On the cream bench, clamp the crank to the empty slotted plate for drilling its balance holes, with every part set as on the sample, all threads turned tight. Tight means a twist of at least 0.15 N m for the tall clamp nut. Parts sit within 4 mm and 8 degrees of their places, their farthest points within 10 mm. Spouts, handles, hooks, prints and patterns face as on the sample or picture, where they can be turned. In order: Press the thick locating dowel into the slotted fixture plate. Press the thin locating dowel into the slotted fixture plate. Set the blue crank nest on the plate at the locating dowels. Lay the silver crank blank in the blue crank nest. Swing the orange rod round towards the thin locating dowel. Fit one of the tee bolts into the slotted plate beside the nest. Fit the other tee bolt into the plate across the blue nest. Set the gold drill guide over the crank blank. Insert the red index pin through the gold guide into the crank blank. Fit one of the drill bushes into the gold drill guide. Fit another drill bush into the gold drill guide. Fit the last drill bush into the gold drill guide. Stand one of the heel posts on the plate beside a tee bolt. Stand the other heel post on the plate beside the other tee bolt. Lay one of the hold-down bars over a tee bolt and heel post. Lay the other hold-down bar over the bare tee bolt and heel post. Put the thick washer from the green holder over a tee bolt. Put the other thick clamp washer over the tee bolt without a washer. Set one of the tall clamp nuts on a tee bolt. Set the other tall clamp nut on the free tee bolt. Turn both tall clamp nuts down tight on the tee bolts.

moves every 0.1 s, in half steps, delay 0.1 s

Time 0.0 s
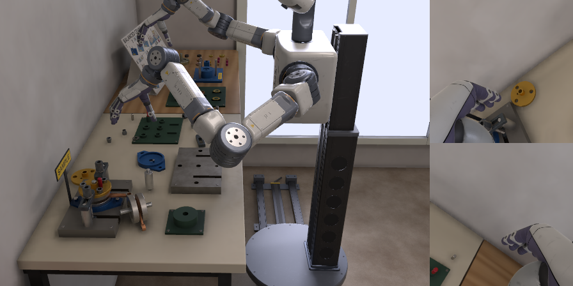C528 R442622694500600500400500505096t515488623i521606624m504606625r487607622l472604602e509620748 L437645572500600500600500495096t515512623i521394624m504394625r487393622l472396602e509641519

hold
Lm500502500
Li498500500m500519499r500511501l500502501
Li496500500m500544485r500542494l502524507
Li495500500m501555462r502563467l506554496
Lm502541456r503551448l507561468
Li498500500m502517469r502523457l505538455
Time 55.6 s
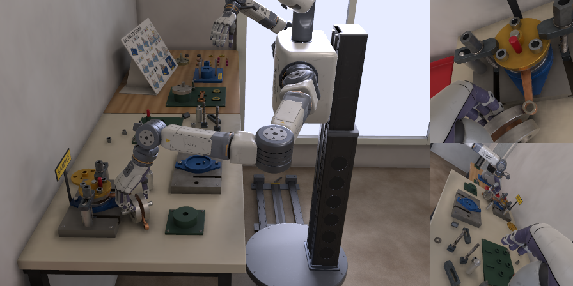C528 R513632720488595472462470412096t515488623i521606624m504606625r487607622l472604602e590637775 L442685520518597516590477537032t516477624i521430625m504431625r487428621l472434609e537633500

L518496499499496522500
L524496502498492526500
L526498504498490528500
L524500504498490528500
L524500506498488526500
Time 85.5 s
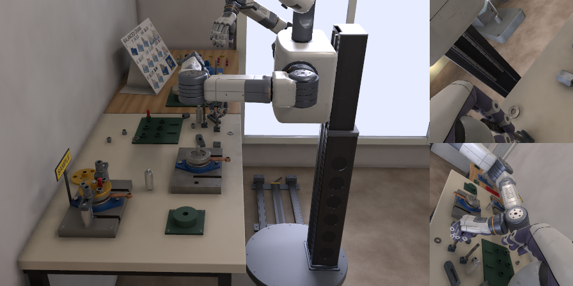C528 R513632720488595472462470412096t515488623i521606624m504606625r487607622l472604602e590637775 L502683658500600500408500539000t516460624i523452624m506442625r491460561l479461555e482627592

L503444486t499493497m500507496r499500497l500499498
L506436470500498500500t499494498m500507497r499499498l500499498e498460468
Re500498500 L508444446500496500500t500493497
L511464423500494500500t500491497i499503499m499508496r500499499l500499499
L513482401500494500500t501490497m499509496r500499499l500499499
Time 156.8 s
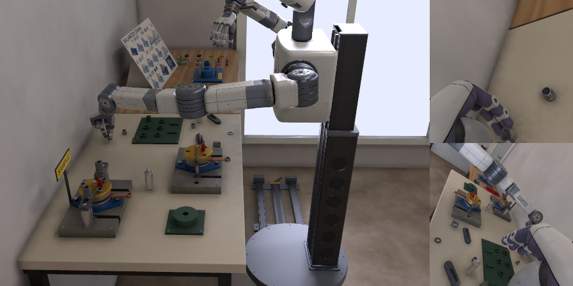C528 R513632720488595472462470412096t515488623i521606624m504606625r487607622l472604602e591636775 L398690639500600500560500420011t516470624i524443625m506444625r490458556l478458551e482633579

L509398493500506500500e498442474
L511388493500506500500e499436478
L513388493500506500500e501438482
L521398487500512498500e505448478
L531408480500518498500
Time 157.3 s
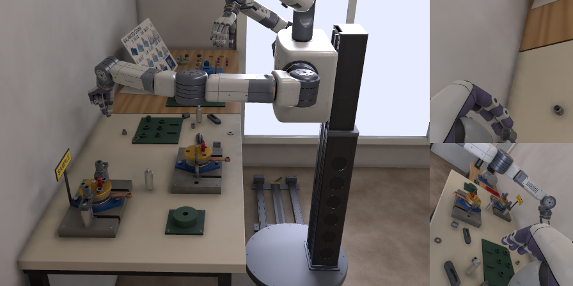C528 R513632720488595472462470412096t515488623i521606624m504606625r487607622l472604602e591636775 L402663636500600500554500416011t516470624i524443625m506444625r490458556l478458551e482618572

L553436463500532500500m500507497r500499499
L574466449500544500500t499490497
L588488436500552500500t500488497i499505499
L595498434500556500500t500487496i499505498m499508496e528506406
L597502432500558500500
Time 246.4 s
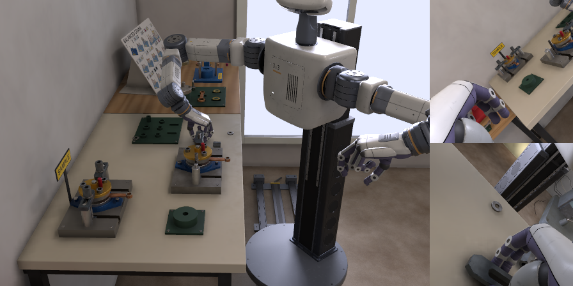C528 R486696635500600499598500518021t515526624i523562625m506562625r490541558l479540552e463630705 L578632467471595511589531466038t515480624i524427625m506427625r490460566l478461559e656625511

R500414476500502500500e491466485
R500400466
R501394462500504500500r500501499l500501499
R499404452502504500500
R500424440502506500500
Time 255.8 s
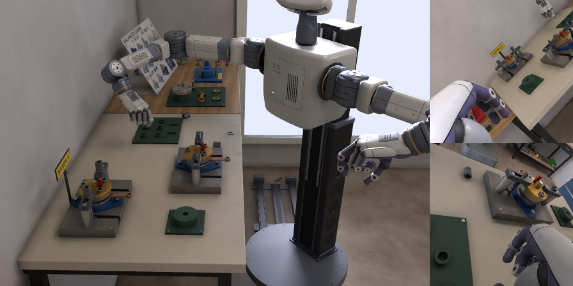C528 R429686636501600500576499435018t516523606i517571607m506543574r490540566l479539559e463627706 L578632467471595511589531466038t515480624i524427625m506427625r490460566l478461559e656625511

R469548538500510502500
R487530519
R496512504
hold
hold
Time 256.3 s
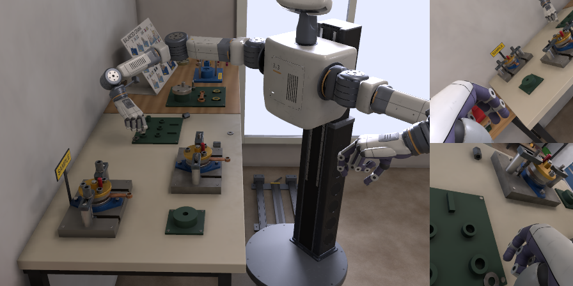C528 R424693641500600500573500431021t516522606i517572608m506543575r490540566l479539560e464629707 L578632467471595511589531466038t515480624i524427625m506427625r490460566l478461559e656625511

R500500500
hold
R498504500
R498512500
R496520498
R496528498
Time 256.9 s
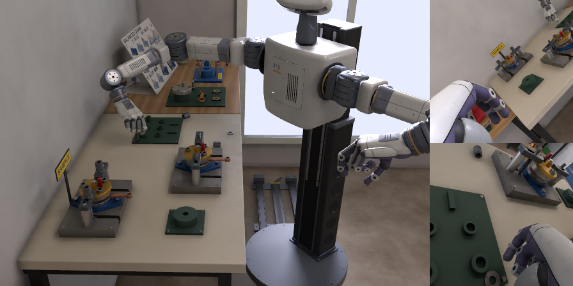C528 R424695641500600500573500431021t516522606i517572608m506543575r490540566l479539560e463630706 L578632467471595511589531466038t515480624i524427625m506427625r490460566l478461559e656625511

R496528498500500498500
R500524500
R500514500
hold
hold
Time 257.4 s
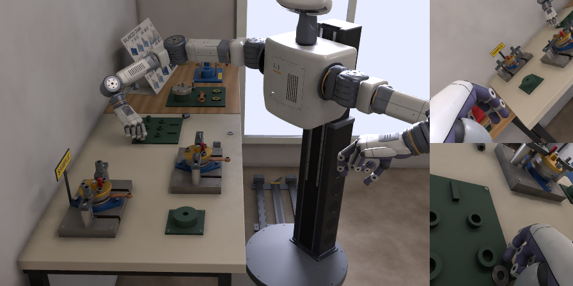C528 R424700641501600500573499431021t516522606i517572608m506543575r490540566l479539560e463632705 L578632467471595511589531466038t515480624i524427625m506427625r490460566l478461559e656625511

hold
R500502500t501505500i501495500
R500504500
R500504500i501495500
Ri500495500
Rt500501500i500495500
Rt500502500i500495500
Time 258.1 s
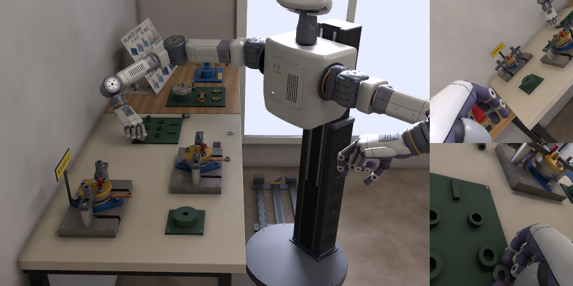C528 R424701641501600500573499431012t517527606i518565608m506543574r490540566l479539560e463633705 L578632467471595511589531466038t515480624i524427625m506427625r490460566l478461559e656625511

Rt500501500i500499500
Rt500502499i500498499m500500499r500500499l500500499
Rt501503498i501496498m500500497r500500497l500500497
Rl501500497
Rt500504499i501494498m500500497r500500497
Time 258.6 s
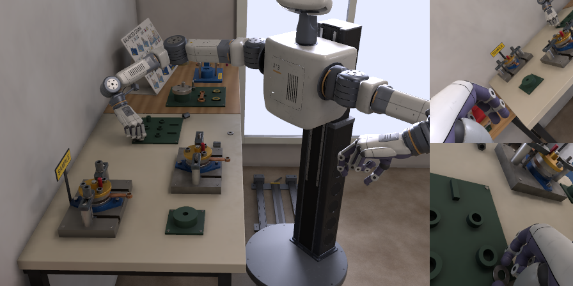C528 R424701641501600500573499431011t518528607i518564608m506543572r490540564l479539557e463632705 L578632467471595511589531466038t515480624i524427625m506427625r490460566l478461559e656625511

Rm500500497r500500497l501501498
Rm500500497r500500497l500500498
R500500500t500504498m500500497r500500497l500500498
R500494500m500500497r500500497l500500498
R504480494
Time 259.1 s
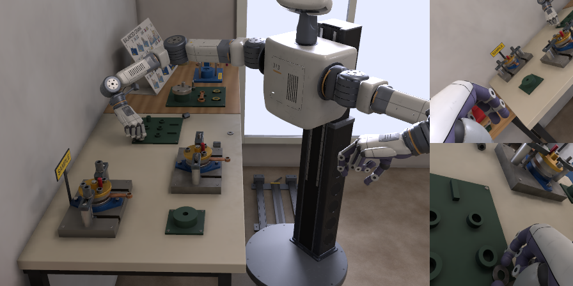C528 R424700641501600500573500431011t518528607i518564609m506544567r490540560l479540554e463632705 L578632467471595511589531466038t515480624i524427625m506427625r490460566l478461559e656625511

R513462485500498500500m500500497r500501498l500501498
R528454466500494500500
R546454443500492500500e496476494
R561460422500490500500m500501499r500502499l500501500
R570466410500488500500
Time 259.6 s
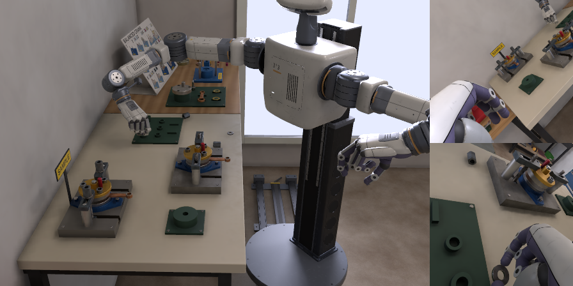C528 R432690630500600500576500435011t518528607i518564609m506544564r490541558l478541552e462628704 L578632467471595511589531466038t515480624i524427625m506427625r490460566l478461559e656625511

R574470407500486500500
R572472409498488500500e483488457
R574472407498488500500e483486449
R576472405498488500500e484488441
R576472405500488500500e484490433
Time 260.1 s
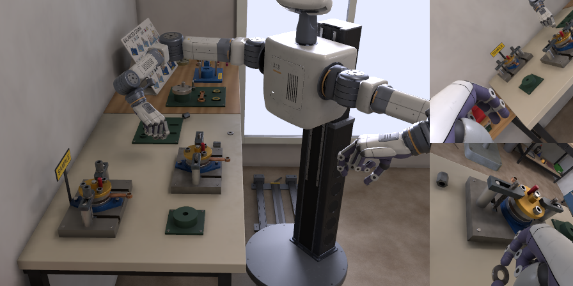C528 R452682606500600500583500444011t518528607i518564609m506544564r490542557l478541552e458625691 L578632467471595511589531466038t515480624i524427625m506427625r490460566l478461559e656625511

R572472409500488500500e487488427
R574472409498488498500e489486421
R574472409498488498500e493486417
R574472407498488500500e498484412
R574472407498486500500
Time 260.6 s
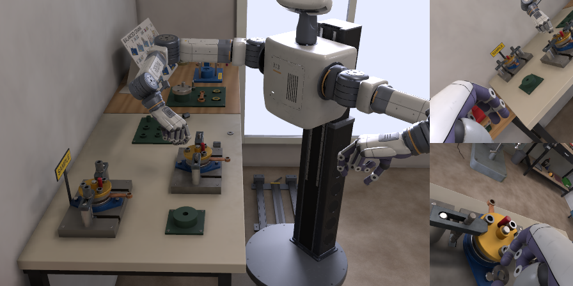C528 R471675582500600499589499454011t518528607i518564609m506544564r490542557l478541552e455622670 L578632468471595511589531466038t515480624i524427625m506427625r490460566l478461559e656625511

R568476414498488500500
R561482422498490500500
R546494443500494500500e512492439
R526502470500496500500 Le502498500
R509506489
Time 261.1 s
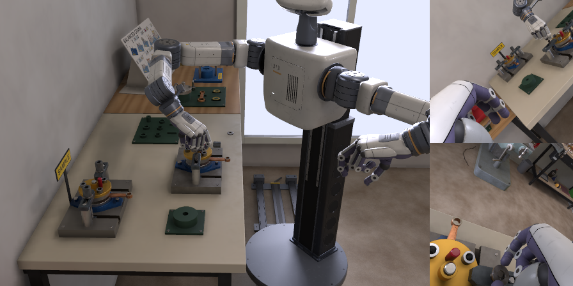C528 R485672564500600499592500461011t518528607i518564609m506544564r490542557l478542552e458620652 L578632467471595511589531466038t515480624i524427625m506427625r490460566l478461559e656625511

hold
hold
hold
hold
hold
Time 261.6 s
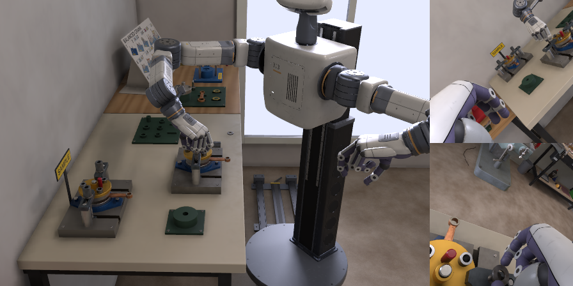C528 R485673564500600499592499461011t518528607i518564609m506544564r490542557l478542552e458620652 L578632467471595511589531466038t515480624i524427625m506427625r490460566l478461559e656625511

R500500498
R500500498502500498500
R500504498
R500510498502498500500
R500512500
R500512500
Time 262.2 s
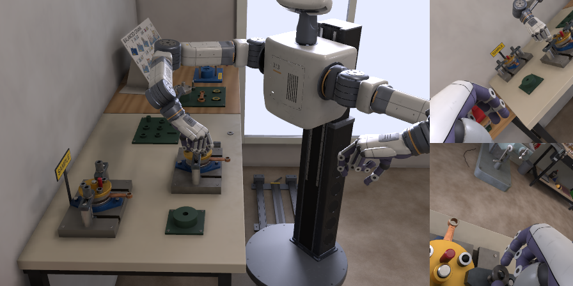C528 R485674564501600500593499462011t518528607i518564609m506544564r490542557l478542552e458620650 L578632467471595511589531466038t515480624i524427625m506427625r490460566l478461559e656625511

R500510500
R500510500
R500512500
R500512500
hold
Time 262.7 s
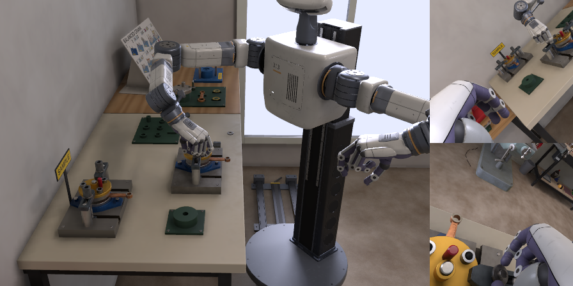C528 R485677564501600500593499462011t518528607i518564609m506544564r490542557l478542552e458622650 L578632467471595511589531466038t515480624i524427625m506427625r490460566l478461559e656625511

hold
hold
Rt499502499i500497499
R500498500t500500499i500499500
Rt500498500i500502500
R500498500t500495500i500505500
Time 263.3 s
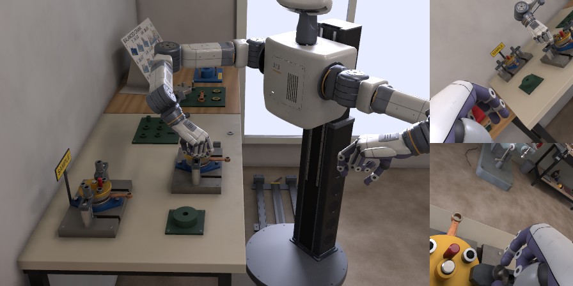C528 R485677564501600500593499462011t517528607i517564609m506544564r490542557l478542552e458622650 L578632467471595511589531466038t515480624i524427625m506427625r490460566l478461559e656625511

R500494500t499491500i499511499m500499503r500500502l500500502
R500486504t499494500i499508499m500499506r500500503l501498503
R505476516504502498500m500499507r499500504l500499503
R514470537506502496500m500500506r500498506l501498503
R524474566512500495500m500500504r500498504l501498503
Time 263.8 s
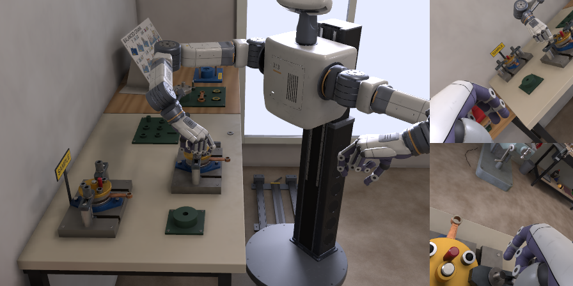C528 R486673566501600502592499461024t517520607i517574608m506543570r490542561l478540555e457620653 L578632467471595511589531466038t515480624i524427625m506427625r490460566l478461559e656625511

R530480590516500493500r500498503l501499503
R537486605521500491500m500500502r500500502e493484570
R539492613521500491500e495488576
R541496613521500491500r500500501l500500501e499490576
R540498615523500491500
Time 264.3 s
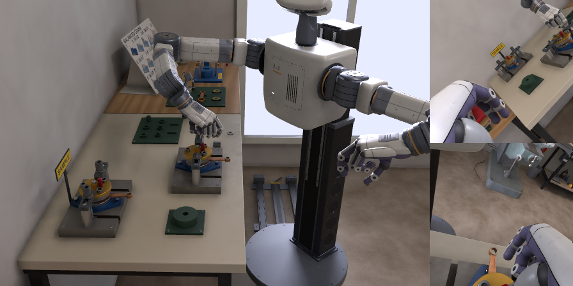C528 R494669591507598516592500461024t517520607i517574608m506543574r490541566l479539559e456617672 L578632467471595511589531466038t515480624i524427625m506427625r490460566l478461559e656625511

R540500615523500489500
R539500613523500489500
R539508609521500489500e511506575
R537518607521500491500e515504573
R535536601521500491500
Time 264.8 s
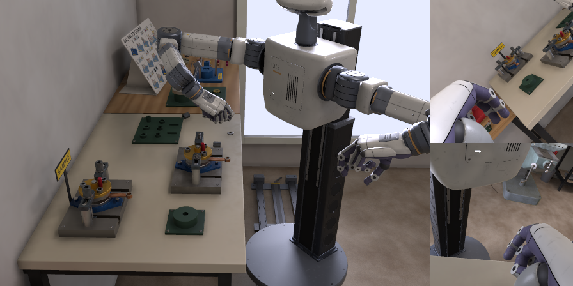C528 R505670621515593534592499461024t517520607i517574608m506543574r490540566l479539559e458618692 L578632467471595511589531466038t515480624i524427625m506427625r490460566l478461559e656625511

R534554596519500491500
R532568592518500493500
R530576590518500493500
R527574580514500495500
R524566564512500495500e516524537
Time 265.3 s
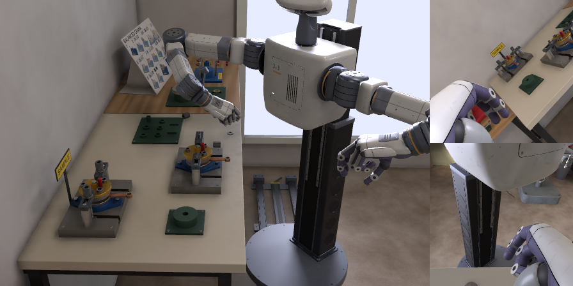C528 R514685646521585549592500460024t517520607i517574608m506543574r490540566l479539559e464628707 L578632467471595511589531466038t515480624i524427625m506427625r490460566l478461559e656625511

R515546539e509512519
R507528518
hold
R500502500
R498500500500500500500
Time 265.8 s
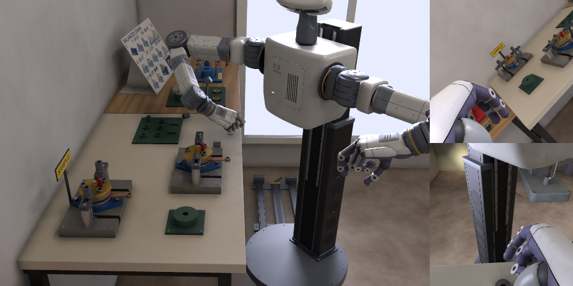C528 R517694654523582552592500460024t517520607i517574608m506543574r490540566l479539559e465630710 L578632467471595511589531466038t515480624i524427625m506427625r490460566l478461559e656625511

hold
R500500500
R500504498
R498512500502500500500
R496522500
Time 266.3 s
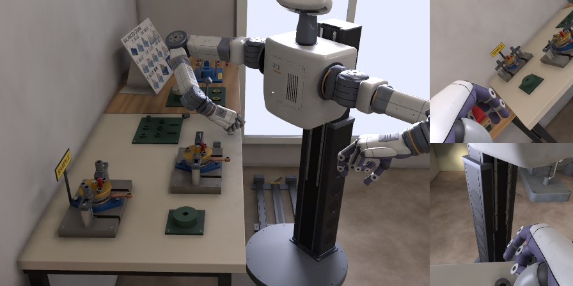C528 R516695654523582553592500460024t517520607i517574608m506543574r490540566l479539559e465630709 L578632467471595511589531466038t515480624i524427625m506427625r490460566l478461559e656625511

R498530500
R498530500
R500524500
R500514500
hold
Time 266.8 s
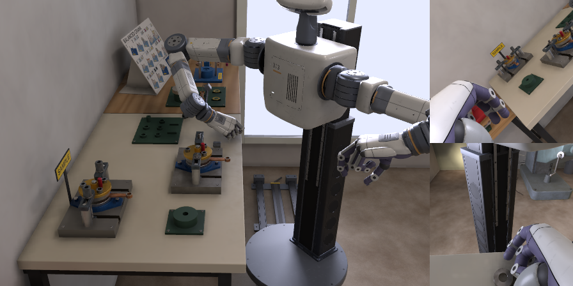C528 R516701654523582553592500460024t517520607i517574608m506543574r490540566l479539559e464633708 L578632467471595511589531466038t515480624i524427625m506427625r490460566l478461559e656625511

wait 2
R500502500t501506499i501495500
R500504500
R500504500i500495500
Rt500502500i500495500
Ri501495500
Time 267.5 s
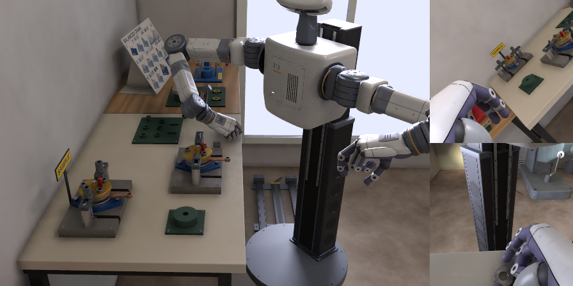C528 R516702654523582553592500460015t517525606i517568608m506543574r490540566l479539559e464633708 L578632467471595511589531466038t515480624i524427625m506427625r490460566l478461559e656625511

Rt500501500i501495500
Rt500503500i500495500
Rt500504500i500495500
Rt500501500i500499500
Rt500502499i501497498m500500499r500500499l500501499
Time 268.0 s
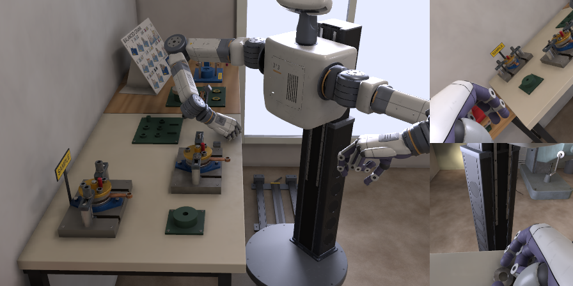C528 R516702654523582553592500460011t517527607i518563609m506543574r490540566l479539559e464633708 L578632467471595511589531466038t515480624i524427625m506427625r490460566l478461559e656625511

Rt500503498i501496497m500500497r500500497l501500497
hold
Rt500504498i501494498m500500497r500500497l501500497
R500498500m500500497r500500497
R500494500m500500497r500500497l500500498
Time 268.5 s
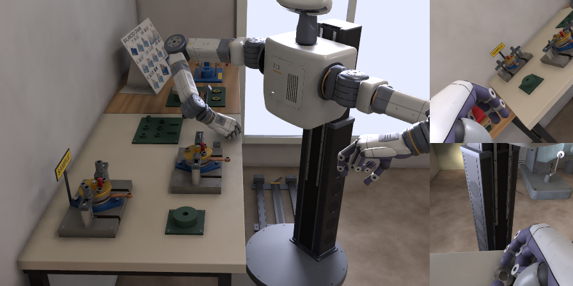C528 R516702654523582553592500460010t518528607i518563609m506543571r490540563l479539556e464633708 L578632467471595511589531466038t515480624i524427625m506427625r490460566l478461559e656625511

R500480500
R498460498m500500497r500501497l500501498
R496436496e503472508
R495416490500502500500e503464510
R489410477500504500500m500501498r499501499l500501499e502468502
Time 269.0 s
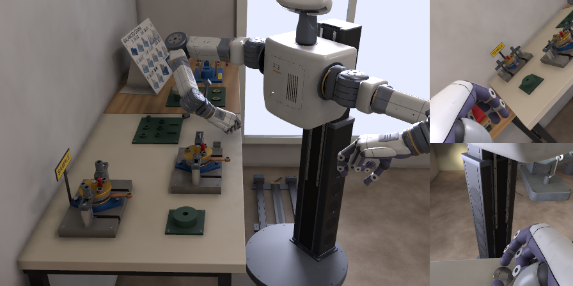C528 R515692653523582553592500460010t518528607i518563609m506543567r490541559l479540553e465628710 L578632467471595511589531466038t515480624i524427625m506427625r490460566l478461559e656625511

R481420461500506500500e493470484
R468444442502510500500
R457466423502514500500
R452480411502516500500
R450484402500516500500e475490428
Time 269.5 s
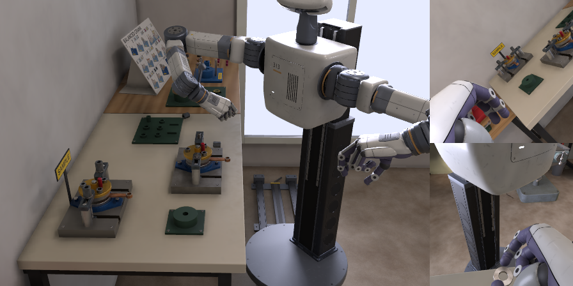C528 R508676639527582551588501453011t518528607i518563609m506544565r490542558l478541552e461622700 L578632467471595511589531466038t515480624i524427625m506427625r490460566l478461559e656624511

R450484402500518500500e479488428 Le498502500
R448484402500518500500e483490429
R448486402500518502500e487492429
R447484400498518502500e489494427
R452488411498516502500e493496431
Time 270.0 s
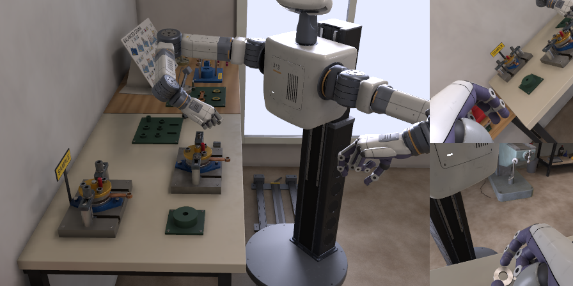C528 R495672613534582547580501440011t518528607i518563609m506544565r490542558l478541552e456620681 L578632467471595511589531466038t515480624i524427625m506427625r490460566l478461559e656625511

R459492425500514500500e496498444
R473498448500510500500
R486504471
R495506490
R498504498
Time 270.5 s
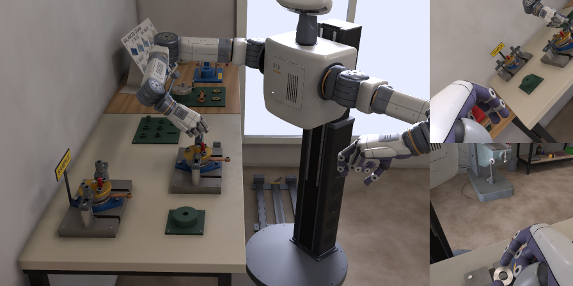C528 R488671599538582543574501433011t518528607i518563609m506544565r490542558l478541552e456621672 L578632467471595511589531466038t515480624i524427625m506427625r490460566l478461559e656625511

hold
hold
R500502502500502502500
R498506502
R498508502
R498510500
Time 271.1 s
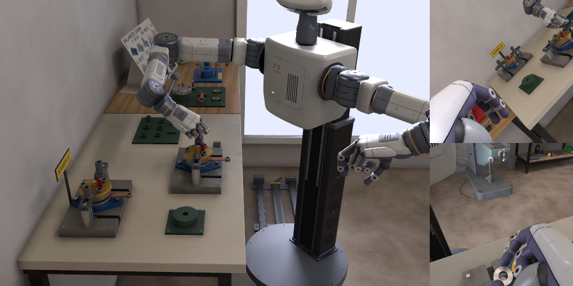C528 R487672599538582543573502432011t518528607i518563609m506544565r490542558l478541552e456621672 L578632467471595511589531466038t515480624i524427625m506427625r490460566l478461559e656625511

R500512500
R500512500
R500510500
R500510500
R500510500
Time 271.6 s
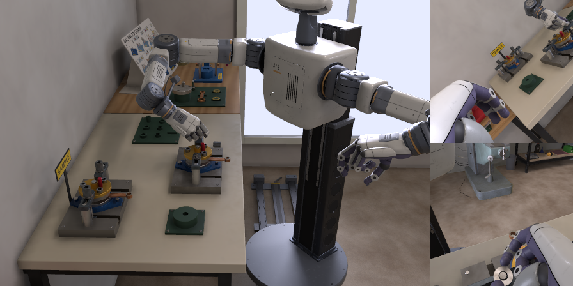C528 R487675599538582543573502432011t518528607i518563609m506544565r490542558l478541552e455622672 L578632467471595511589531466038t515480624i524427625m506427625r490460566l478461559e656625511

R500512500
hold
R500504500
hold
hold
hold
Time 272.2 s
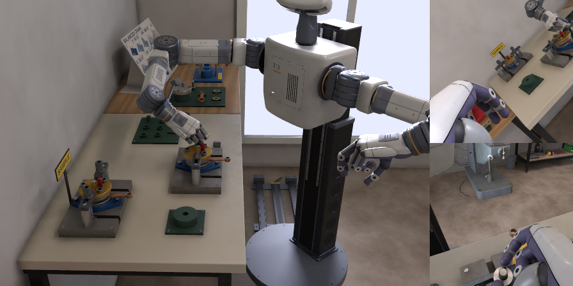C528 R487677599538582543573502432011t518528607i518563609m506544565r490542558l478541552e455623672 L578632467471595511589531466038t515480624i524427625m506427625r490460566l478461559e656625511

Rt499502499i500497498
R500498500t499500500i500499500
Rt500498500i500502500
R500496500t500495500i500505500
R500488500t499491501i499511499m500500502r500500502l500500502
R500480500t499494500i499509499m500499505r500500503l500500503
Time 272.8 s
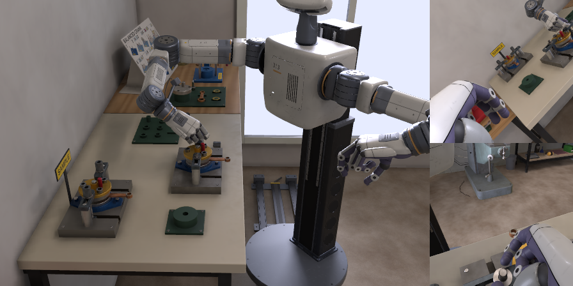C528 R487676599538582543573502432016t518525607i518567609m506544565r490542558l478541552e455623672 L578632467471595511589531466038t515480624i524427625m506427625r490460566l478461559e656625511

R500476500t499497499i499505499m500499507r500500504l500499503
R500478500m500500506r500500504l500500503e500486498
R500486500m500500504r500500502l500500502e500488498
R500494500r500500502l500500502e500494498
Rm500500501r500500502e500500498
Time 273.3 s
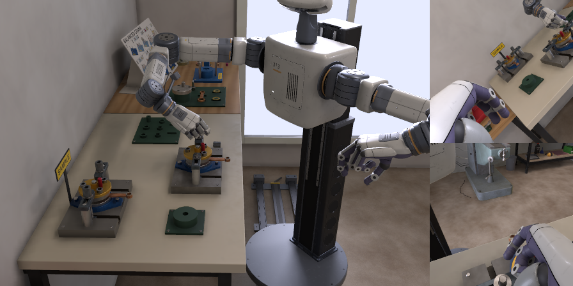C528 R487671599537582543573502432023t516520607i517574608m506543573r490541563l478541557e455620672 L578632467471595511589531466038t515480624i524427625m506427625r490460566l478461559e656624511

Rm500500501
Rr500499501l501500501
Rt500500501i499501502
Rt501496508i499507510
Rt502485516i498519516l500499500
Rt500474515i499525513r500500501l500499501
